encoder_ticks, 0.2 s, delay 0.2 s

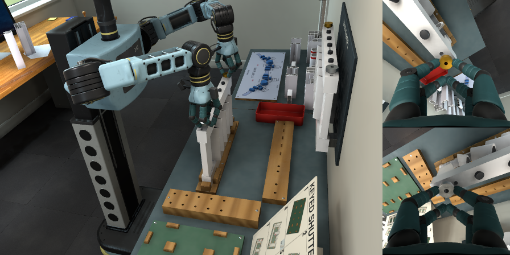R joints 130 49 -119 108 -70 84 163, 460 -210 256, 8 -3 -100, 36 93 0, 22, tips 19 -19 131, 19 20 131, -19 6 126, -19 -6 126. L joints 105 43 -89 107 -81 100 -152, 450 155 255, 5 6 -100, -81 59 0, 18, tips 19 17 130, 19 -18 131, -19 -6 127, -19 6 127. Torso joints 656. Base. Camera 733 -1051 834, -30 77 -56, 95 30 -10
3528,2606,696,3282,1253,3001,3906,22,19,-19,131,19,20,131,-19,6,126,-19,-6,126,3240,2536,1038,3262,1131,3182,318,18,19,17,130,19,-18,131,-19,-6,127,-19,6,127,656,0,0,2048

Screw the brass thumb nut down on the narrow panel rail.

3530,2605,695,3280,1255,3004,3914,8,18,-4,125,17,-6,119,-19,-3,122,-19,3,122,3239,2540,1040,3266,1124,3174,196,3,18,6,126,20,0,124,-19,0,124,-19,0,124,655,0,0,2048
